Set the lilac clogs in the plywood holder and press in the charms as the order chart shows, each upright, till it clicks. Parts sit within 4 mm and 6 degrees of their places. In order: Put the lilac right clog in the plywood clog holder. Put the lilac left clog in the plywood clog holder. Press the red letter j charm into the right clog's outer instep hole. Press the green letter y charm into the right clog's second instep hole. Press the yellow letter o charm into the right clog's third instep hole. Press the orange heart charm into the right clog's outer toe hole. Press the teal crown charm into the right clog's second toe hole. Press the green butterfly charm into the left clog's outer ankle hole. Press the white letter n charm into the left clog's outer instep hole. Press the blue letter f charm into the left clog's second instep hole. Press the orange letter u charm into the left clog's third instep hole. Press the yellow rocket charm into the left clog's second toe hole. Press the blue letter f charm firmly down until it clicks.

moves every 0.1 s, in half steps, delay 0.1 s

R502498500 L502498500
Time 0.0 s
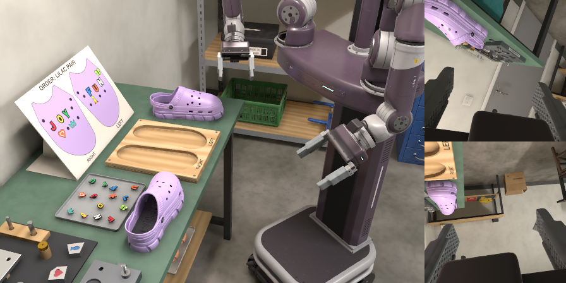C536 R520673581500556417600501501094e519572631 L556671456418554483532520408094e609573482

R490496492502490502500
R476490478509476506500
R459492457516466507500 L500500500
R450496438521464504500
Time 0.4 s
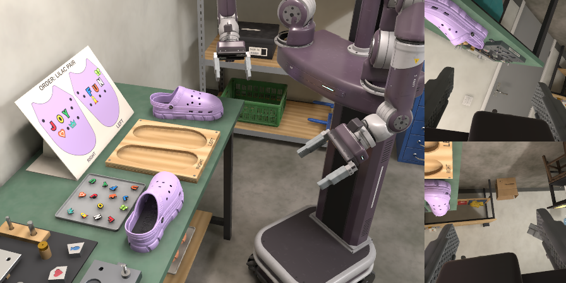C536 R517672578508559420599503512094e517570625 L556671456418554483533520408094e609573482

R445502423523466504500
R445506413523472504500
R448508408521482504500
R448510406520490506500
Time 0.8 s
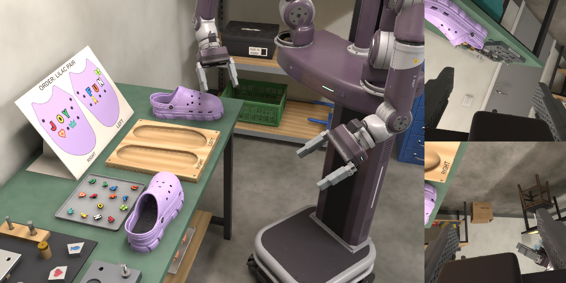C536 R505673561524572435594501535094e514566603 L556671456418554483533520408094e609573482

R448512406518498509500
R448512406516504509500
R445512405512510508500
R445512403509516506500
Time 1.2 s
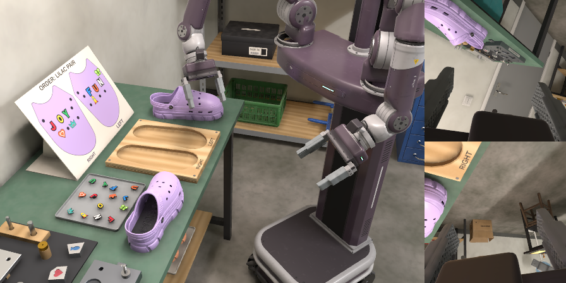C536 R495676541521581445593501537094e513568585 L556671456418554483533520408094e609573482

R445514405507520505500
R443514403505524505500
R443514403501526504500
R443512403499530504500
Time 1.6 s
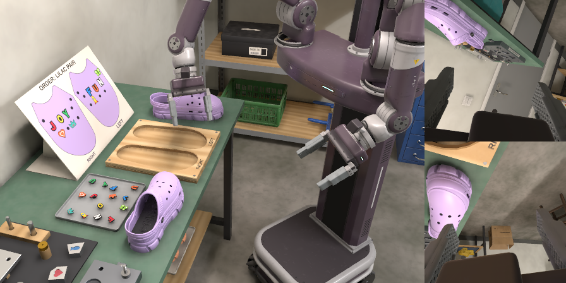C536 R484679520512584448597501524094e512574572 L556671456418554483533520408094e609573482

R443514403496532503500
R443514401494534503500
R445518403490534502500
R445520405488536502500
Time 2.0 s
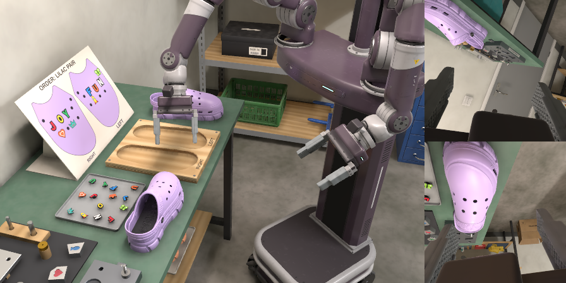C536 R472682499500584445600502502094e511583561 L556671455418554483533520408094e609573482

R446522410486534503500
R452524419482532503500
R461520434482526503500
R470516451486522501500
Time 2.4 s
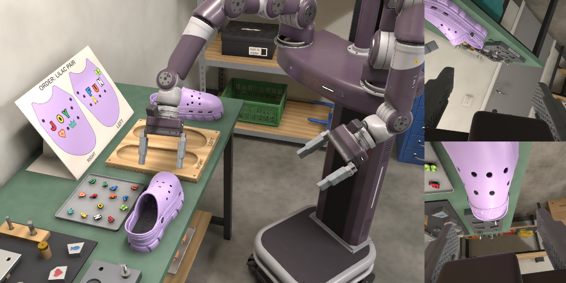C536 R463688480487578439598501480094e510597552 L556671455418554483533520408094e609573482

R478508470490514500500
R490504488494508501500
hold
R499498504
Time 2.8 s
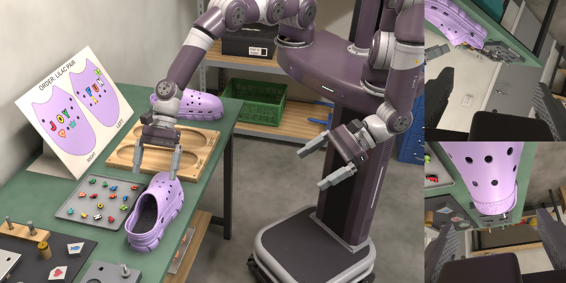C536 R459690474481575436596500472094e510604549 L556671455418554483532520408094e609573482

hold
hold
R501498504
R501498506
hold
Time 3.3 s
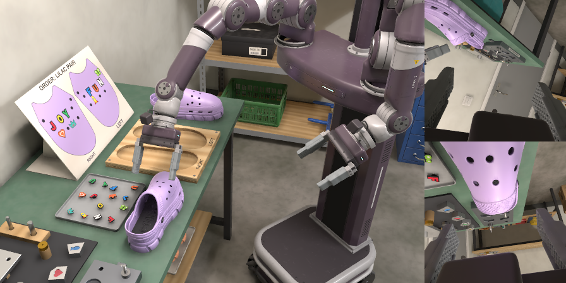C536 R459689475481574436596500471094e510604549 L556671455418554483532520408094e609573482

hold
R500500502
R502516498
R502536491
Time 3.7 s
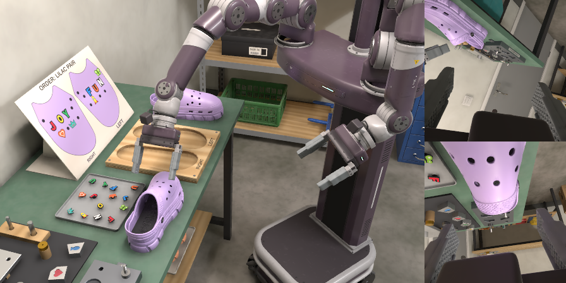C536 R459691474481574436596500471094e510605549 L556671455418554483532520408094e609573482

R504556487
R501566486
R502566487
R500558492498500502500
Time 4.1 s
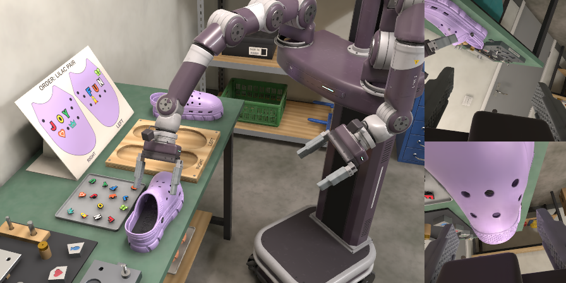C536 R459704471481575436596500471094e510619546 L556671455418554483532520408094e609573482

R499546496
R500534498
R500516500
R502504500498500500460
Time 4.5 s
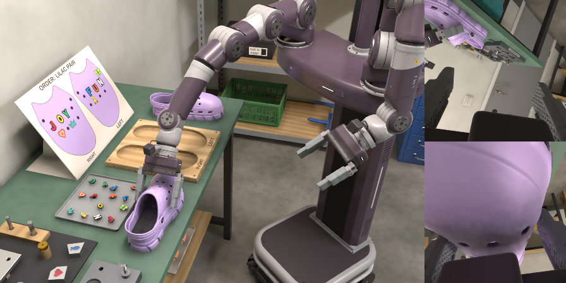C536 R459711470481574436596500472094e510627546 L556671455418554483532520408094e609573482

R502498502500500500460
R502498502500500500460
R501498504500500500490
R501494504500500500490
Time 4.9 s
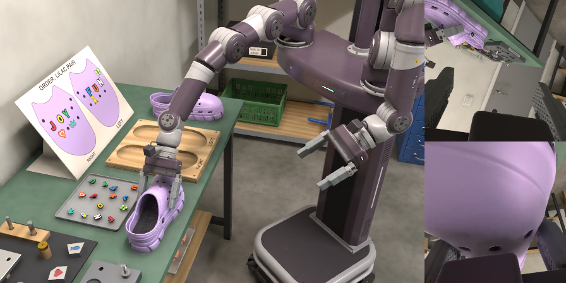C536 R459712470481574436596500472083e510628546 L556671455418554483532520408094e609573482

R496476509500500500490
R488450514498502500500
R482424524498516500500
R480412534500534500500
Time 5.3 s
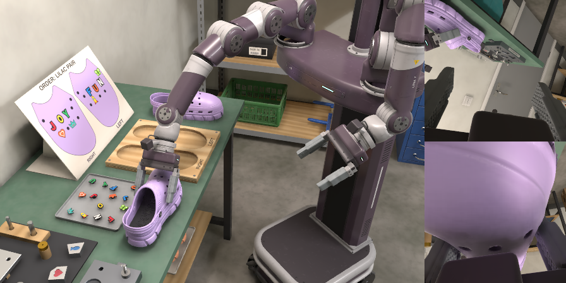C536 R457705472480574436595500470083e510623547 L556671455418554483532520408094e609573482

R470418557500554500500
R462436578500566500500
R462466589502566500500
R466486588502560500500
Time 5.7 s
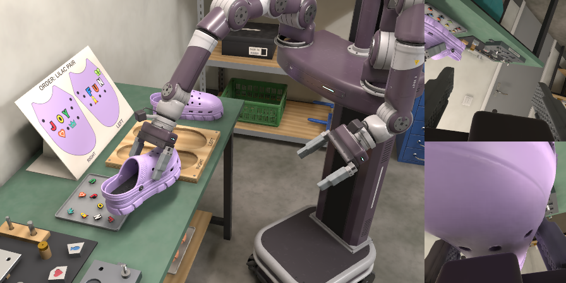C536 R449691483456573448576500435083e512604549 L556671455418554483532520408094e609573482

R468498590502558500500
R468498600502564500500
R475498613500572500500
R490496618500574500500
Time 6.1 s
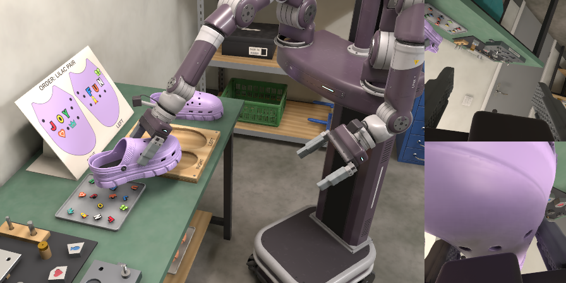C536 R442691505438574476535500406083e519605556 L556671455418554483532520408094e609573482

R506496619500576502500
R526496617502578502500
R541502608502570500500
R543516589502550500500
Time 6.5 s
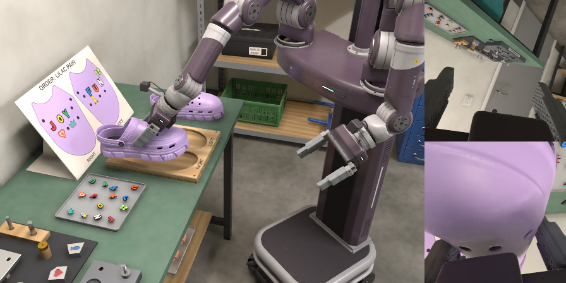C536 R444690526433574507489500401083e522604558 L556671456418554483532520408094e609573482

R535530569500530500500
R522542541500514500500
R510540519
R503524506
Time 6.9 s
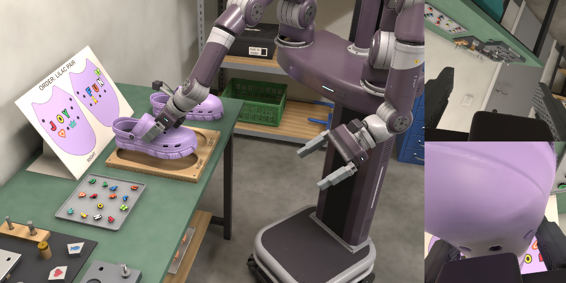C536 R450699538436574520471500404083e524607560 L556671456418554483532520408094e609573482

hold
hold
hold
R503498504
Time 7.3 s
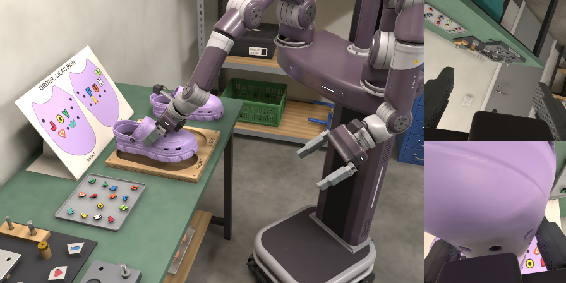C536 R450700538436574520471500404083e524608560 L556671455418554483532520408094e609573482

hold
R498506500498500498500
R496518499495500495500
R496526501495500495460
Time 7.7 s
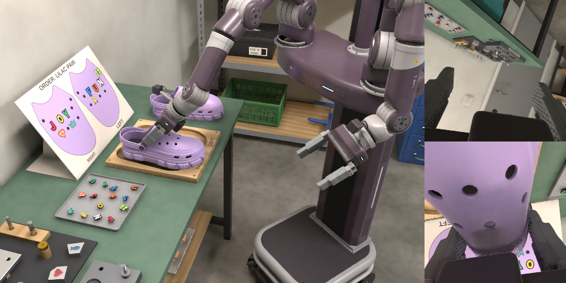C536 R450701538437575519470500404073e523608560 L556671456418554483532520408094e609573482

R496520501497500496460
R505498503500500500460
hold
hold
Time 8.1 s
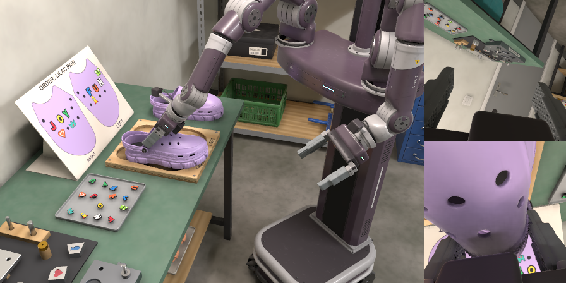C536 R450702538438576518470499404072e522610559 L556671456418554483532520408094e609573482

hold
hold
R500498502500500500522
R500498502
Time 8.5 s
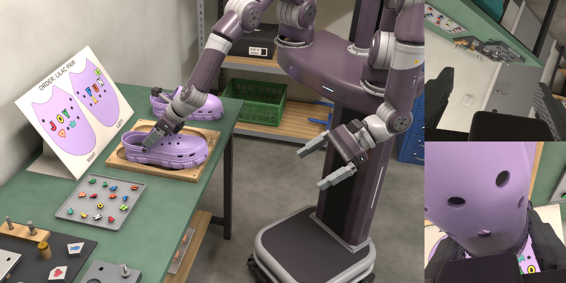C536 R450702538438576518470499404072e522610560 L556671455418554483532520408094e609573482

hold
hold
R502500502
R510500500502494502500
R518504497502490502500
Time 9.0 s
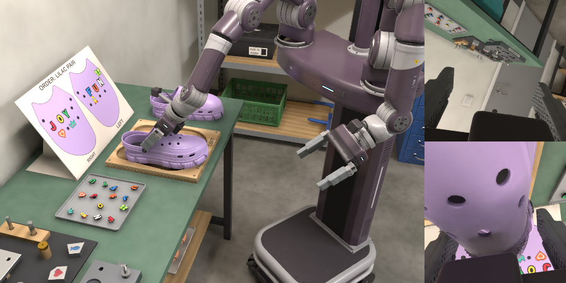C536 R450703538438576518471499404094e522610560 L556671455418554483532520408094e609573482

R524504496501488504500
R524504496501488504500
R520508496500488502500
R518510497502490502500
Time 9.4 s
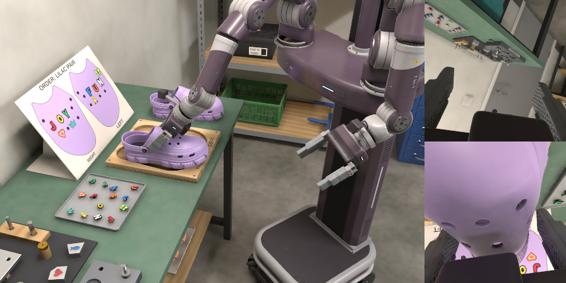C536 R454704537435574514479499402094e526610560 L556671456418554483532520408094e609573482

R516510497502492502500
R514510499500492502500
R508506500
R504502501500498500460
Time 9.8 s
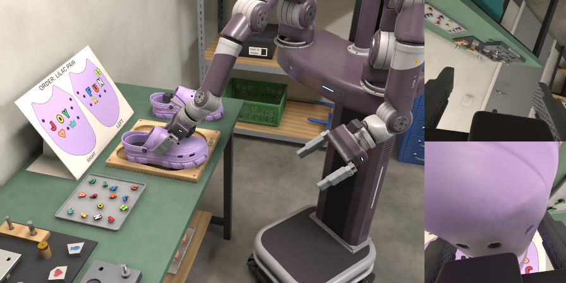C536 R457706536433573510486500401094e528611561 L556671455418554483532520408094e609573482

R502500502500500500460
R500498502500500500460
R500498502500500500490
R500498502500500500490
R503494504500500500490
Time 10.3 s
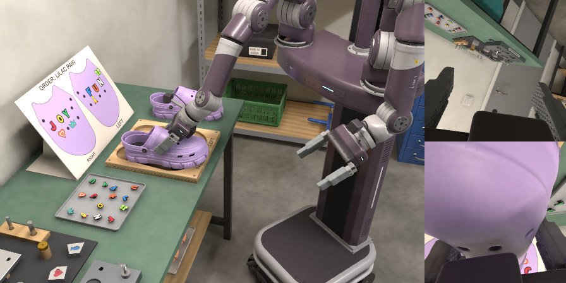C536 R457706536433574510486501401082e528611561 L556671455418554483532520408094e609573482

R501488504
R496482503500504500500
R491480504498506500500
R483482505498510500500
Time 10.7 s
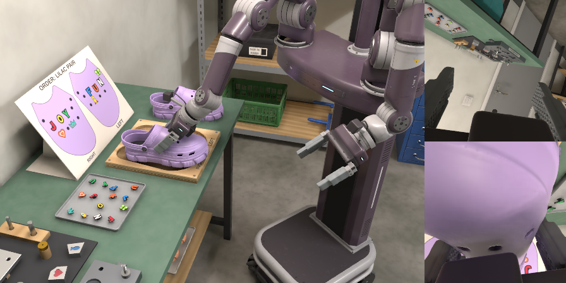C536 R457704536433574511484501401082e528609561 L556671456418554483532520408094e609573482

R475484507498516500500
R473488509498518498500
R475490509498516498500
R485492507500510500500
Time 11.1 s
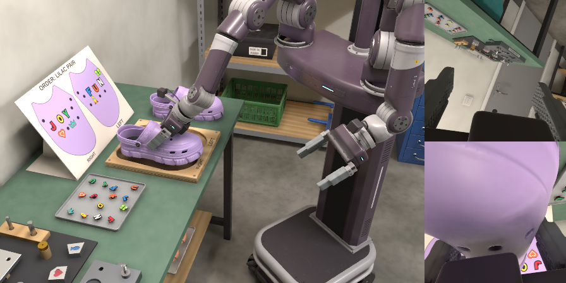C536 R452702537435574516475499403082e525609560 L556671455418554483532520408094e609573482

hold
hold
hold
hold
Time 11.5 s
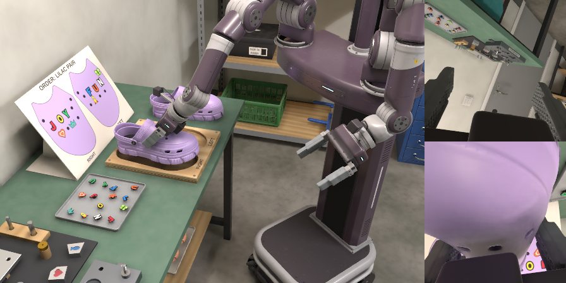C536 R450701538436574519471499404082e523609559 L556671455418554483532520408094e609573482

hold
R500496500
hold
hold
R502498502
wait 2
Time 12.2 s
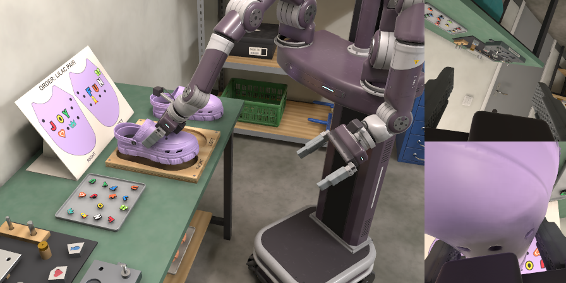C536 R450701537436574519471499404082e523609559 L556671455418554483532520408094e609573482

R498504502497502496500
R495512505495502495500
R495516505495500495500
R496516503497498494500
R498512502
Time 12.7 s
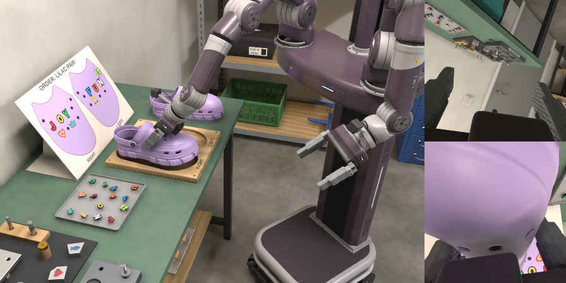C536 R449704538439577518470498405082e521611559 L556671455418554483532520408094e609573482

R500510502
R498508502501500504500
R499508504501500506500
hold
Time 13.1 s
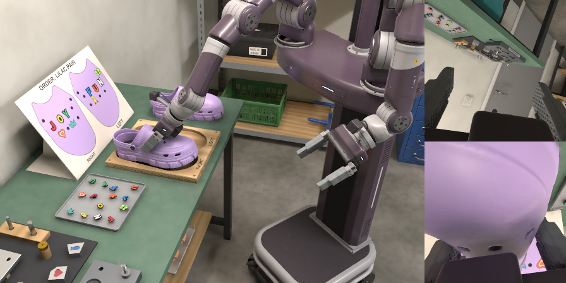C536 R448707538438577518470498404082e521614559 L556671456418554483532520408094e609573482

R500498502
hold
hold
R508492499499500494500
R514488497498500488500
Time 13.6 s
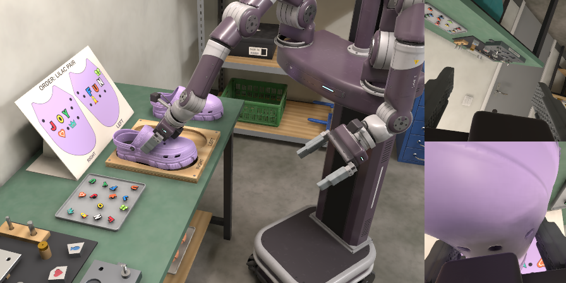C536 R448707538438576518471498404082e521613559 L556671455418554483532520408094e609573482

R508490499498500490500
R500500502499500494500
R496506503500500500500
R497506505501500504500
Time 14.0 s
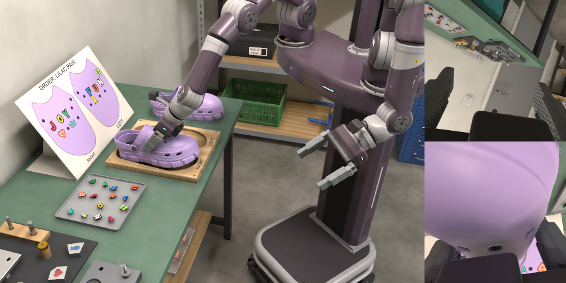C536 R449706537442580517471499404082e520611559 L556671456418554483532520408094e609573482

R498502502
hold
hold
hold
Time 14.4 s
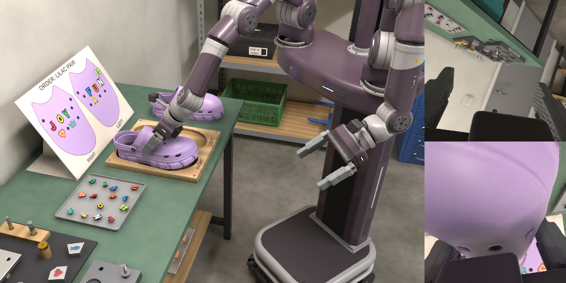C536 R449707538441579517471499404082e520613559 L556671455418554483532520408094e609573482

R502502502500500502500
R503506504499502504500
R505510503
R502512502500500502500
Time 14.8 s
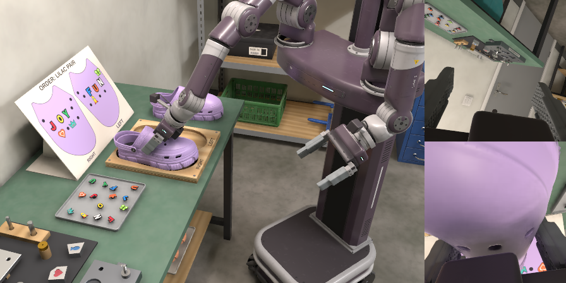C536 R449708538439578517470498405082e521614559 L556671456418554483532520408094e609573482

hold
hold
R502508500
hold
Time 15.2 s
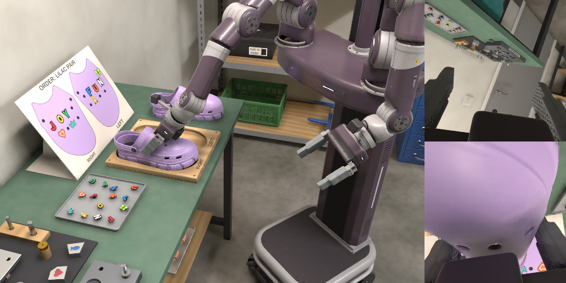C536 R449709538439577517471499404082e521615559 L556671456418554483532520408094e609573482

R500498500500500500500
hold
hold
hold
hold
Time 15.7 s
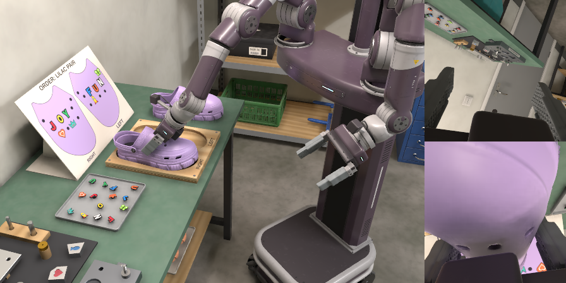C536 R449709538439577517472499404082e521614559 L556671455418554483532520408094e609573482

R502496502500500500500
hold
hold
hold
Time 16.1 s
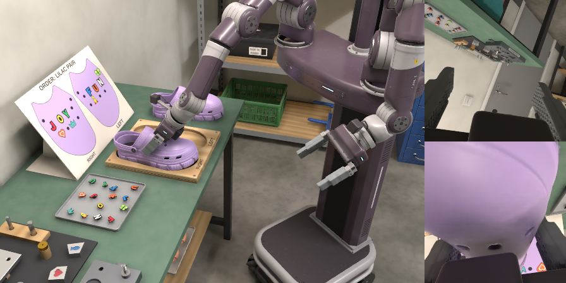C536 R449709538439577517472499404082e521614559 L556671455418554483532520408094e609573482

R500498502500500500512
hold
hold
hold
R502494502
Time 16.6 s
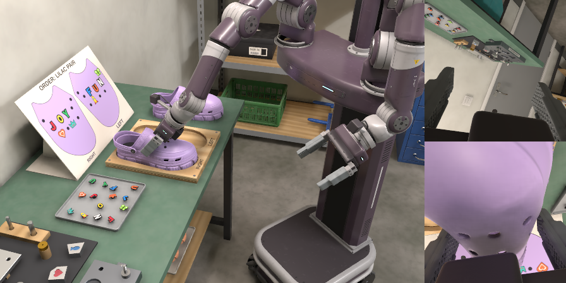C536 R449708538439577517471499404094e521614559 L556671455418554483532520408094e609573482

R506472501498502500500
R510442498
R516408497
R520394496
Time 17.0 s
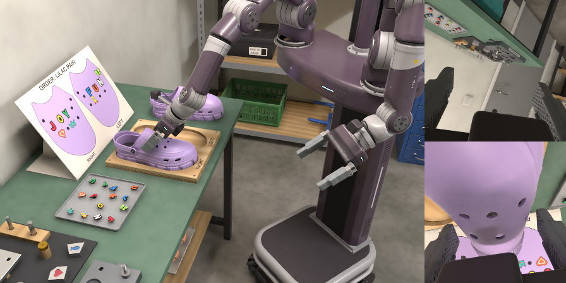C536 R450703538439577517471498404094e522609560 L556671455418554483532520408094e609573482

R514424499
hold
R500496502
hold
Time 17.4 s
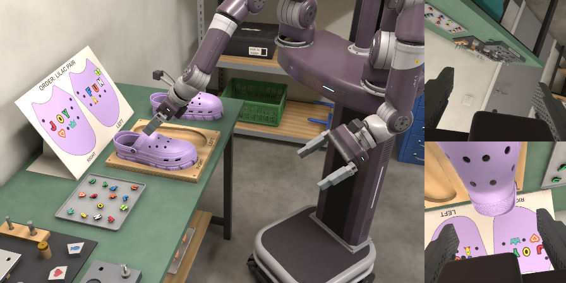C536 R453688537439577517471498404094e525597561 L557671456418554483532520408094e609573482

hold
R503490504e500494500 L503490504e500492500
R503478504e500482500 L503478504e500480500
R500464502e500468500 L502464502e500466500
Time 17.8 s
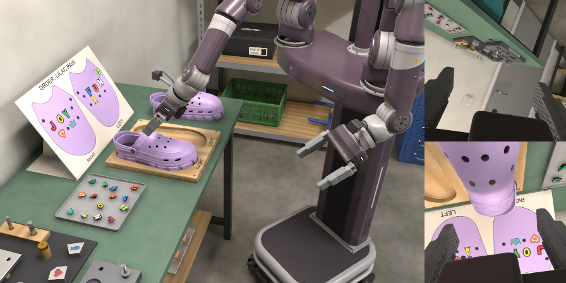C536 R452688537439577517471498404094e526597561 L556670456418554483532520408094e609573482

R500454502e500458500 L500454502e500456502
R500442502e500448500 L500444502e501448506
R500444502e500448500 L501444504e501448504
R502450502e500452500 L503448504e500450502
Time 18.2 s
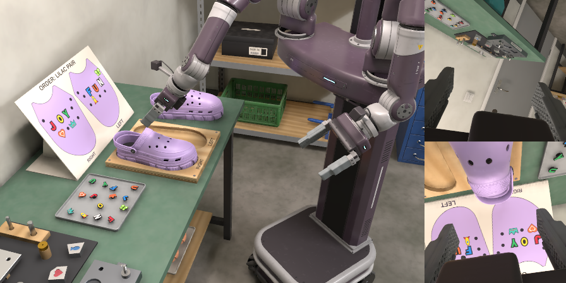C536 R452679537439577517471498404094e526588561 L556661455418554483532520408094e609564483

R503454504e500456498 L500454502e500456498
R500454502e500456500 L500454500e500456498
R500456502e498458498 L500456502e500458498
R500456502e498458498 L503454504e500456500
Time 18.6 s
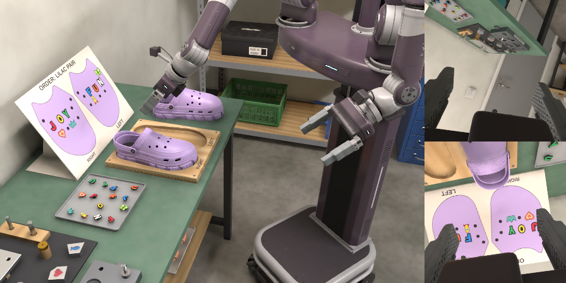C536 R452667537439577517471498404094e526576561 L556650455418554483532520408094e609552483

R502454502e500456500 L502452502e500456500
R502454502e500458500 L502454502e500456498
R501456504e500460498 L500458502e497460496
R501466504e498466498 L500466502e497466494
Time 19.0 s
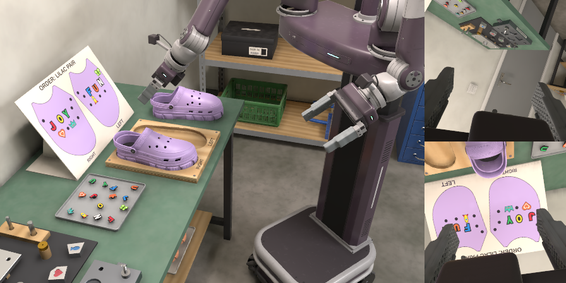C536 R452659537439577517471498404094e526569561 L556642455418554483532520408094e610545483

R500478502e497476496 L500478502e497478493
hold
hold
hold
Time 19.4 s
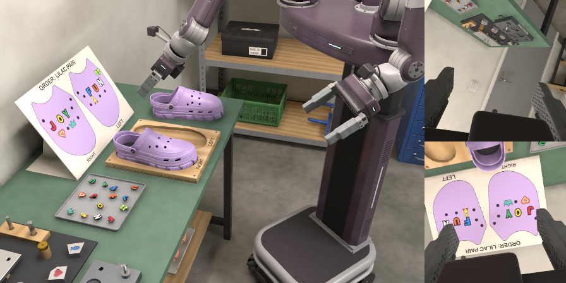C536 R452655537439577517471498404094e525564561 L556637455418554483532520408094e609540482

hold
hold
B501500499
B504502492
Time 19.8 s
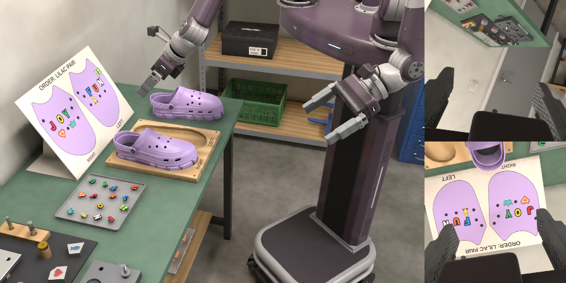C536 R452655537439577517471498404094e525564561 L556637455418554483532520408094e609540482

B509506482
B515509471
B522511461
B527514451
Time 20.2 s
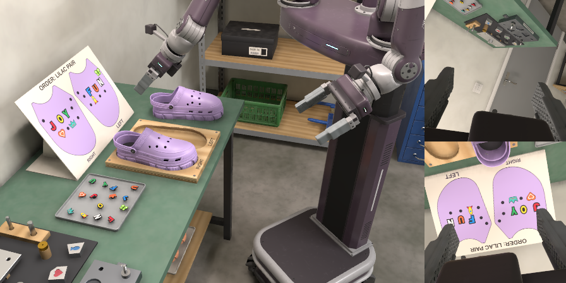C536 R449654541440577520466498406094e523564561 L550637455417554487528520406094e603540478

B531516442
B536518434
B540520428
B542521424
